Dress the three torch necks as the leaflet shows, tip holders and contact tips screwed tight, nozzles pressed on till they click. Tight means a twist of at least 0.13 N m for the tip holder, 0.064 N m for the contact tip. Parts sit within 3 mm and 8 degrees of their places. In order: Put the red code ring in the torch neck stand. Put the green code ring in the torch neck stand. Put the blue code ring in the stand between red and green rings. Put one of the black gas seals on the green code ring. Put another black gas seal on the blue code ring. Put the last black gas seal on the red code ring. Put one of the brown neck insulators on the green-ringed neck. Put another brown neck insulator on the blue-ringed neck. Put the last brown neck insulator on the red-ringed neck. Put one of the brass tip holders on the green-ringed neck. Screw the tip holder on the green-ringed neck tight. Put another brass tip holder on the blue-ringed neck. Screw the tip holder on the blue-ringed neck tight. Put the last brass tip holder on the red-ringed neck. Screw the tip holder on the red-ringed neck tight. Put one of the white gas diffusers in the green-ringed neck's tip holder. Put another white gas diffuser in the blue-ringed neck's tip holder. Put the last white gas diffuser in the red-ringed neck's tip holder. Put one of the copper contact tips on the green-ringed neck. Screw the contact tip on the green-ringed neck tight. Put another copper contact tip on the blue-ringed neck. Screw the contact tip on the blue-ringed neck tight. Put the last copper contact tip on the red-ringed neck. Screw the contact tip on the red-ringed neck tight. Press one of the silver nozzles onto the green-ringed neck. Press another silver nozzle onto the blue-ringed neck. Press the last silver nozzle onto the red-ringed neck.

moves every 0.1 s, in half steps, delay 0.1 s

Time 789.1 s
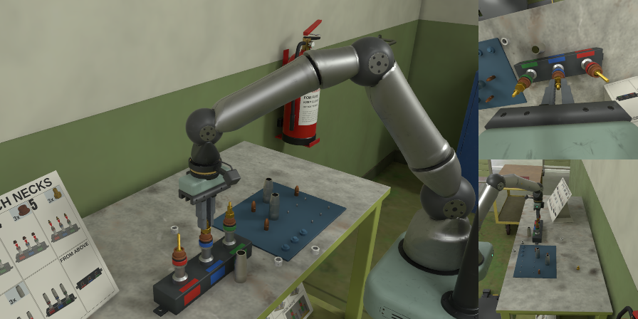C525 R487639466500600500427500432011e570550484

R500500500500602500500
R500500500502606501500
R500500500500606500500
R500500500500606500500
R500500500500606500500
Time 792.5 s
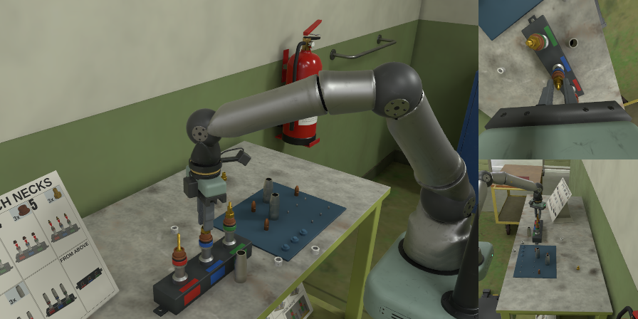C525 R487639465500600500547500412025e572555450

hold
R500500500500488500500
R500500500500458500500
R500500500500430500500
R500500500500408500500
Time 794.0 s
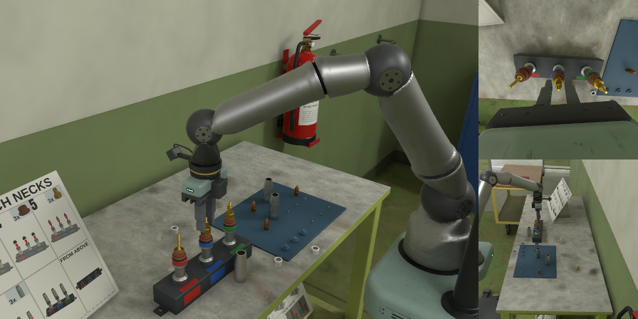C525 R487639465500600500540500592025e572550466

R500500500500392500500
R500500500500394500500
R500500500500394500500e499498516
R500500500500392500500
R500500500500392500500
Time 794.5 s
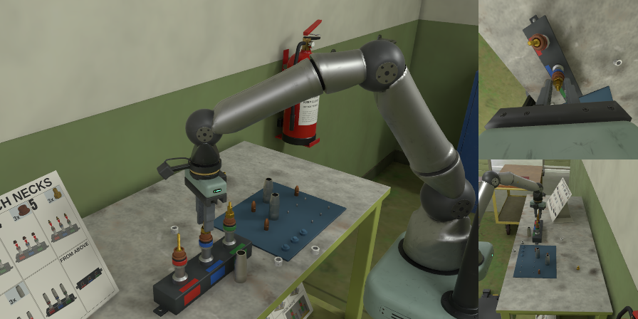C525 R487639465500600500441500581025e571549472

R500500500500394500500
R500500500500394500500
R500500500500394500500
R500502500500392500500
R500500500500392500500
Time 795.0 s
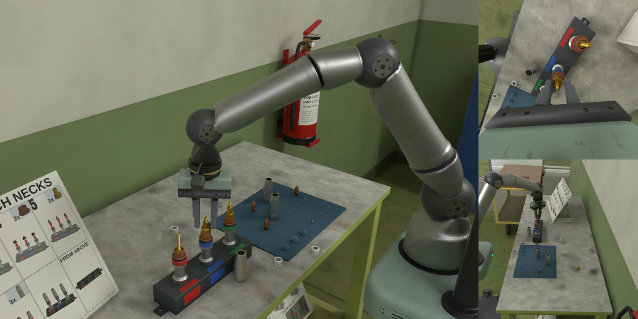C525 R487639465500600500400500490025e571549479

R500500500500398500500
R500500500500412500500e498502512
R500500500500432500500
R501498498500462500500
R499500502500486500476
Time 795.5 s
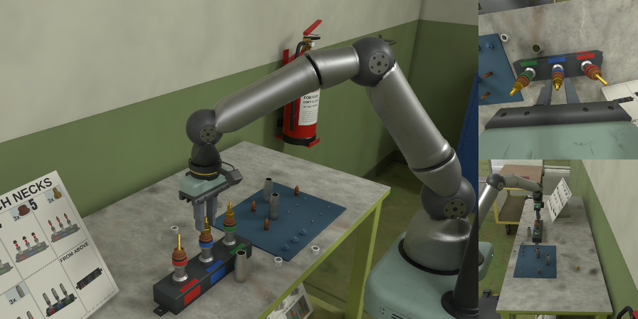C525 R487639465500600500439500421025e570550484

R500500500
hold
R499500497500500500500
R498500499500512500500
R498500499500542500500
R499500497500572500500
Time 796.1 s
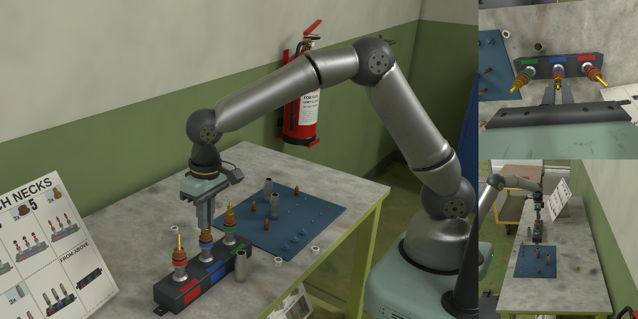C525 R487639466500600500439500421011e570550484

R499500497500594500500
R499500497500606500500
R499500497500610500500
R499500497500610500500
R499500497500610500500
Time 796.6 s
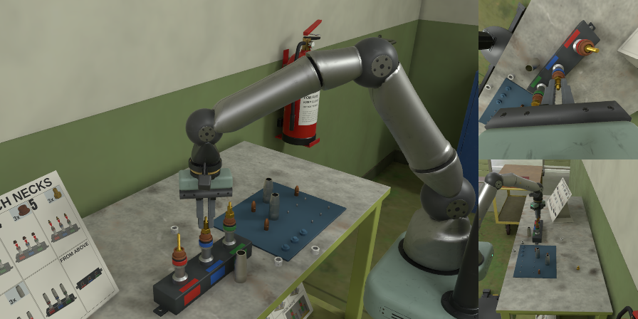C525 R487639466500600500400500496011e571549479

R499500497500610500500
R499500497500608500500e504500470
R498500499500610500500
R498500499500610500500
R498500499500610500500
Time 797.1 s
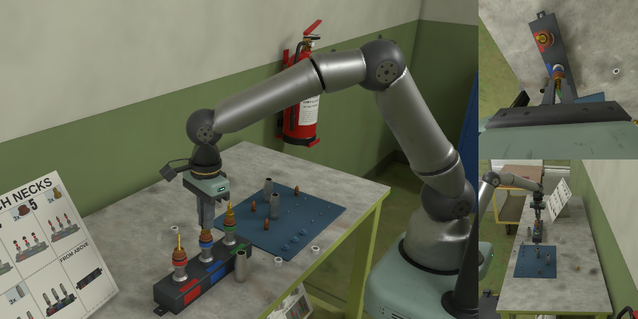C525 R487639466500600500446500584011e571549472

R498500499500610500500
R498500499500610500500
R498500499500610500500
R498500499502610501500
R498502499502610501500e503506467
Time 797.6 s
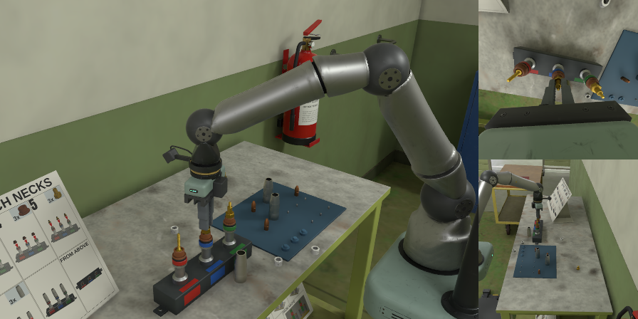C525 R487639465500600500545500589011e572550467

R498502499500610500500
R498502499500610500500
R498502499500610500500
R498502499500610500500
R498502499500610500500
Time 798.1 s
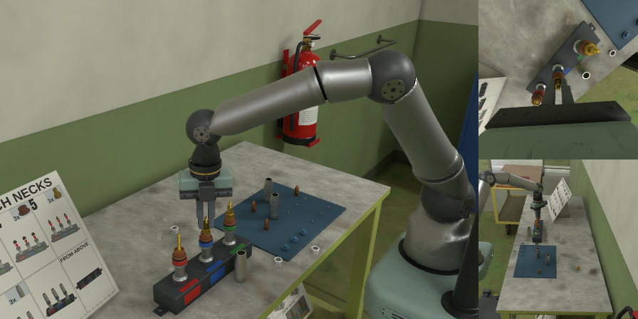C525 R487639465500600500600500505011e572551459

R498502499502608501500e501512465
R498502499502604501500
R498502499500592500500
R498500499500568500500
R498500499500534500500
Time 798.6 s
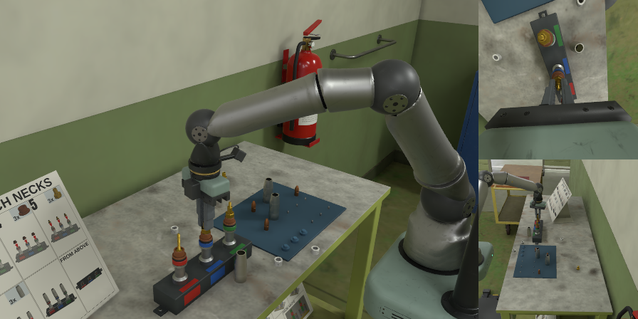C525 R487639465500600500560500420011e572554451

hold
hold
R498500499500502500520
hold
hold
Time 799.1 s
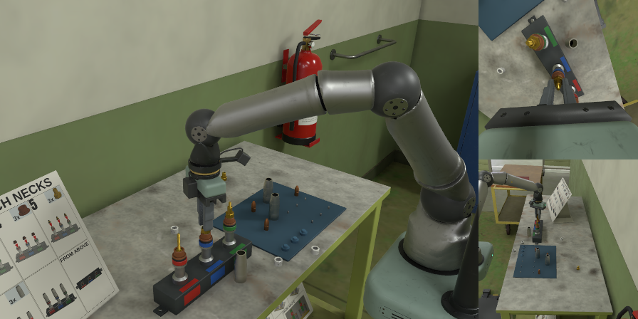C525 R487639465500600500546500411031e572555450

hold
R502502501500496500500
R502502501500472500500
R500502500500440500500
R500502500500414500500
R500502500499396502500
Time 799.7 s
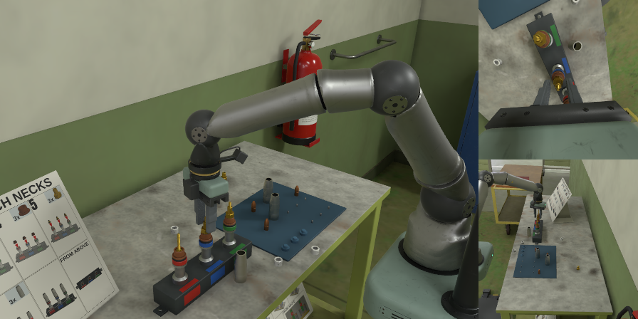C525 R487640465501600500565500424031e572554452

R500502500499390502500e501492523
R500502500500388500500
R498502499500388500500
R499502502500388500500
R500502500500388500500
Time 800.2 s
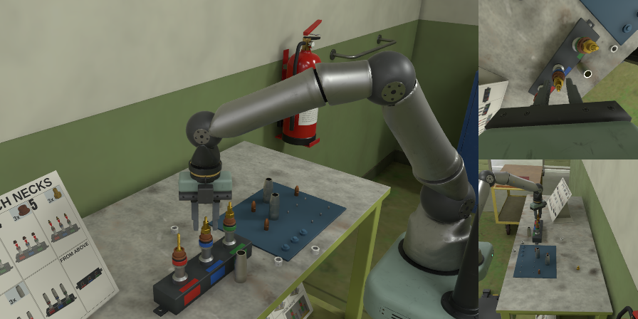C525 R487641465500600500598500518031e572551460

R500502500500388500500
R500502500500388500500
R500502500500388500500
R500502500500388500500
R500502500500388500500e496498518
